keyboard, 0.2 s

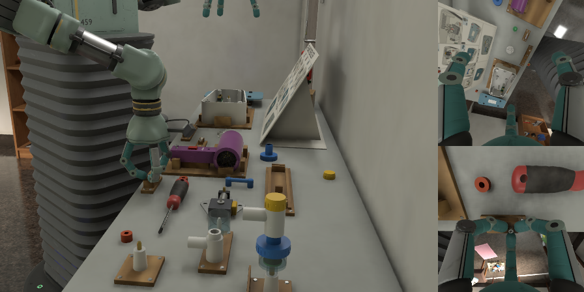R -150 372 912, 0 100 0, -59 0 -81, 14, tips 0 -15 132, 13 8 133, -13 8 133. L 24 23 1298, 0 100 0, -71 0 -70, 142, tips 0 82 147, 71 -41 147, -71 -41 147. Base. Camera 396, 0 31 95, 100 -1 0

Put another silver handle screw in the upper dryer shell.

R> x9 thumb 0 5 1 index -4 -3 0 middle 5 -3 0
